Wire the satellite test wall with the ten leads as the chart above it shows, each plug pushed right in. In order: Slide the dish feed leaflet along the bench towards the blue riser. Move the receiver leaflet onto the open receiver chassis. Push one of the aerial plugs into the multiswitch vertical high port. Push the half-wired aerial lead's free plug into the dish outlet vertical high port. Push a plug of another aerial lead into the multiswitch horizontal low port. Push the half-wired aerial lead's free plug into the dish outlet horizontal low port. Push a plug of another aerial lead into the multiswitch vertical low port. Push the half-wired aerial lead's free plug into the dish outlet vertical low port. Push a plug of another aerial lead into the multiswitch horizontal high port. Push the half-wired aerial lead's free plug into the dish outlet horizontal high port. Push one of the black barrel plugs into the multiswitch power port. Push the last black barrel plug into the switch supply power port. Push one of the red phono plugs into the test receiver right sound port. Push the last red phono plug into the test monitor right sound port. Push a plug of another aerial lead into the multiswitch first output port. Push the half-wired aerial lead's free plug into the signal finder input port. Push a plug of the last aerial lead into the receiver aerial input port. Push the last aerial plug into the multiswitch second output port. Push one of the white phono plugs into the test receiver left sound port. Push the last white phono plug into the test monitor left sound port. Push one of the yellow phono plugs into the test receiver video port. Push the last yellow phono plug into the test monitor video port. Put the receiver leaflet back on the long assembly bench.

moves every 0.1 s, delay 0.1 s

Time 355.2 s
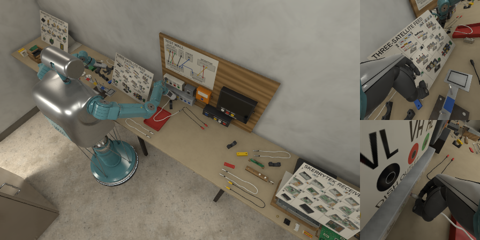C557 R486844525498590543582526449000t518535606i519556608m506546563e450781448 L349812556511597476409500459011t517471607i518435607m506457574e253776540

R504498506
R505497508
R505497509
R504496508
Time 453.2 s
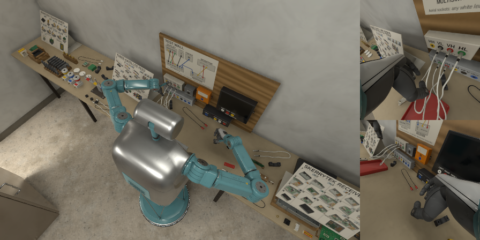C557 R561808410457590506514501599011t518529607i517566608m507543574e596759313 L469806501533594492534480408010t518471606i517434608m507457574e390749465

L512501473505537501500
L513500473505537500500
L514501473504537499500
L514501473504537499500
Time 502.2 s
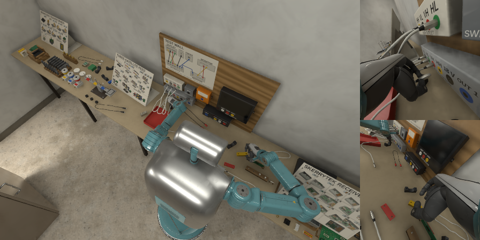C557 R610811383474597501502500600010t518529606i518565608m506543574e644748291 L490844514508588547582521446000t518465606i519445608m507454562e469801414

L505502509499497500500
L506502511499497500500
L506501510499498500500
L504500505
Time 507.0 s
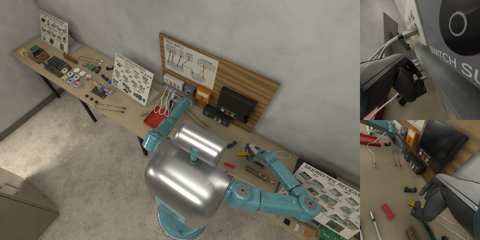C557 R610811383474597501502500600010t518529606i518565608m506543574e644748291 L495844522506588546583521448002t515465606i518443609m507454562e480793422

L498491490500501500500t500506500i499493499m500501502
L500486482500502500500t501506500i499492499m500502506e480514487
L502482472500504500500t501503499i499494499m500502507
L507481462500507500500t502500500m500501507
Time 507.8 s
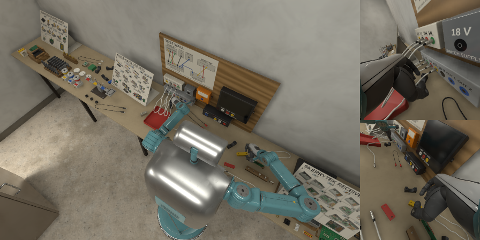C557 R610811383474597501502500600010t518529606i518565608m506543574e644748291 L500831497515589544571521433011t517471606i517434608m507457573e460807403

L515501457497531497500e452500478
L516505458496535497500m499500501e449492482
L516507458496536497500e449485488
L516508457495537497500m500500501
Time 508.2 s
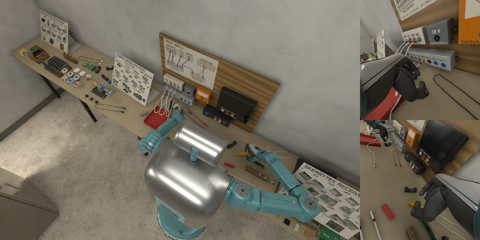C557 R610811383474597501502500600010t518529606i518565608m506543574e644748291 L508831477535589528535516408011t517471606i518435608m506457574e439805396

L517509457495537498500
L517508458495537498500
L517509458494537499500
L517510458494537500500
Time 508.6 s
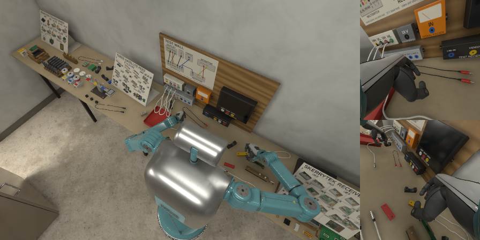C557 R610811383474597501502500600010t518529606i518565608m506543574e644748291 L514834460544590504489510401011t517471606i518435608m506457574e427797397

L516512460495536500500
L513514466495531500500
L510516473496524501500
L507516484498515500500
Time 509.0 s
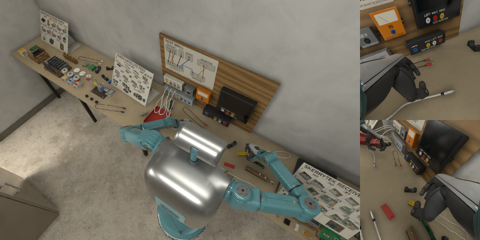C557 R610811383474597501502500600010t518529606i518565608m506543574e644748291 L521839441538589475441502419011t517471606i517435608m507457574e421785407

L503513494499508500500
L501508498
hold
hold
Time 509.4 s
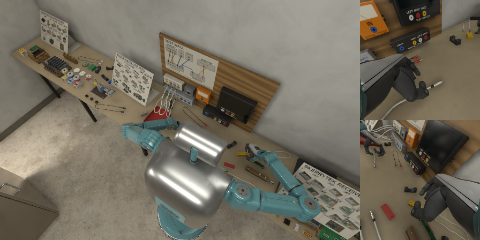C557 R610811383474597501502500600010t518529606i518565608m506543574e644748291 L523845436533589468430500429011t517471606i518435608m507457574e423785411

hold
L502505496
L506510491
L509516485500499500500
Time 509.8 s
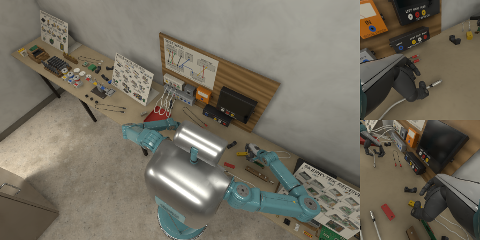C557 R610811383474597501502500600010t518529606i518565608m506543574e644748291 L523846435533589468430500429011t517471606i518435608m507457574e424785410

L510519483
L508519487
L505516494t500498500i500503500
L502513498t500495500i500505500
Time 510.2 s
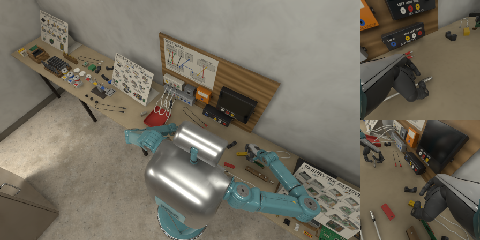C557 R610811383474597501502500600010t518529606i518565608m506543574e644748291 L527854429533589468430500428011t517471606i518435608m507457574e427792405

L500510499
L500506500i501505500
Li501505500
Lt500499500i500505500
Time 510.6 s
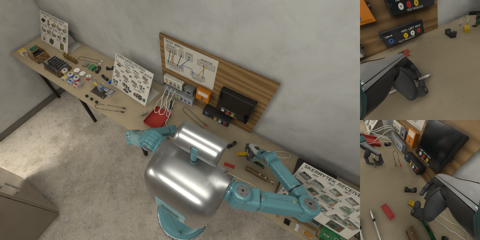C557 R610811383474597501502500600010t518529606i518565608m506543574e644748291 L527857429533589468430500428003t518467606i518441608m507457574e429794404

Li499500500
L499502500t501495497i501506496m500500498
Lt502488493i503512492m500500497
Lt502483490i504517489m500500497
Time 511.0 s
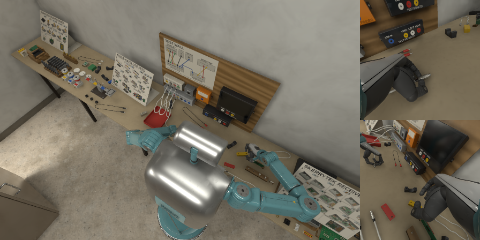C557 R610811383474597501502500600010t518529606i518565608m506543574e644748291 L527857429533589468430500428001t518466605i519444607m507457573e429794404

Lt501485492i503514492m500500497
Lt501483491i503516491m500500497
Lt502482490i504517490m500500497
Lm500500497
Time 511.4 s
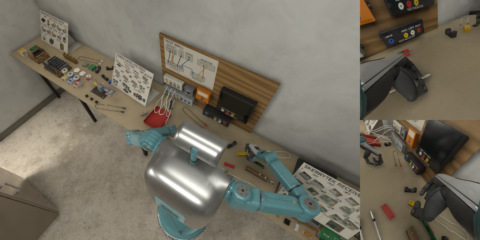C557 R610811383474597501502500600010t518529606i518565608m506543574e644748291 L527857429533589468430500428000t518465605i519444607m507456570e429794404

L500499500m500500497
L500495500500499501500
L499487500t501483490i503515490m500500497
L497478500499497502500t501487493i503512493m500500497
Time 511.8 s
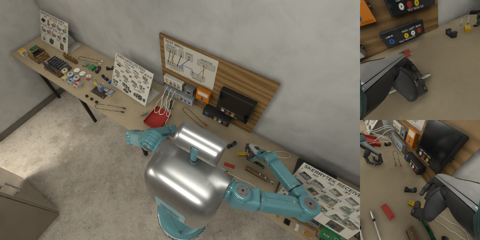C557 R610811383474597501502500600010t518529606i518565608m506543574e644748291 L527856429533589469431500428000t518465606i519445608m507456566e428794404

L492466502496493506500t501492495i502508495e491488507
L488456505493488509500t501492496i502507496m500499498
L483450507489484512500t501491495i502508495
L481449506487482513500t501489494i501510494m500499499
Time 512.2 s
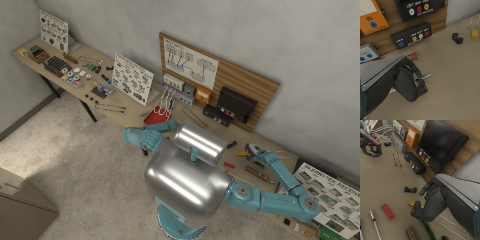C557 R610811383474597501502500600010t518529606i518565608m506543574e644748291 L522837431528589465445485418000t518465606i520445608m507456563e424788408

L484459505489485511500t501487492i501512492
L489473503493490507500t501485491i502513491
L494486501496496503500t502483490i503515490
L498495500498499501500t502484491
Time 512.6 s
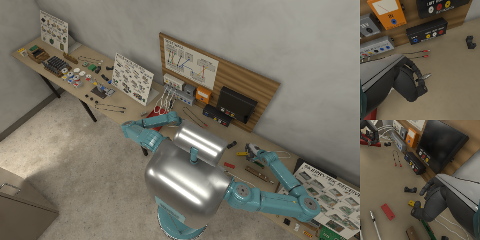C557 R610811383474597501502500600010t518529606i518565608m506543574e644748291 L517825432524588459461470413000t518465606i520445608m507455563e424784412

Lt501488493i501511493m500499499
Lt501492496i501507496
hold
B500505500
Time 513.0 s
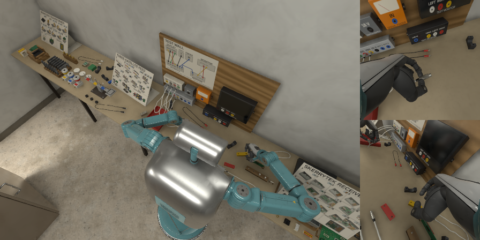C557 R610811383474597501502500600010t518529606i518565608m506543574e644748291 L517824432524588458461469413001t518465606i521445608m507454562e424783413

Lm500501501 B500516500
B500530500
L498501502500500500500 B500543500
B499552500
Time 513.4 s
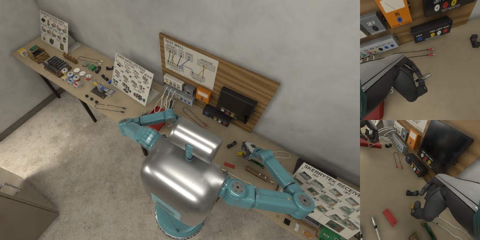C557 R603811388474597501502500600010t518529606i518565608m506543574e638748295 L509824437524588458461469413000t518465606i520445608m507455563e419783417

B499556500
B500555500
B500549500
B500540500
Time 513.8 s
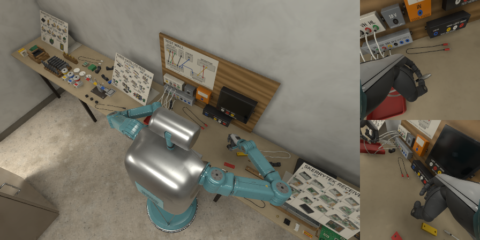C557 R581811402474597501502500600010t518529606i518565608m506543574e618748308 L488824450524588458461469413000t518465606i520445608m507455563e398783430

B500527500
B500513500
hold
hold
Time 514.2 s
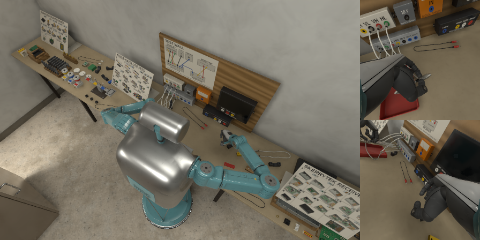C557 R573811408475597501502500600010t518529606i518565608m506543574e607748316 L479824456524588458461469413000t518465606i520445608m507455563e387783437

hold
hold
hold
L500500500
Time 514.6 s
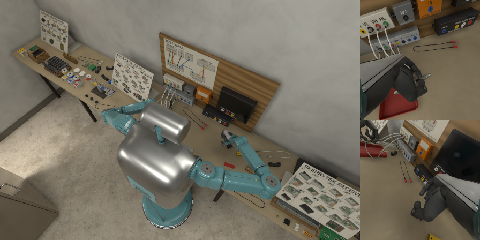C557 R573811407474597501502500600010t518529606i518565608m506543574e607748315 L480824456524588458461469413000t518465606i520445608m507455563e388783437

hold
hold
L496499503501498503500
L491498507503495507500
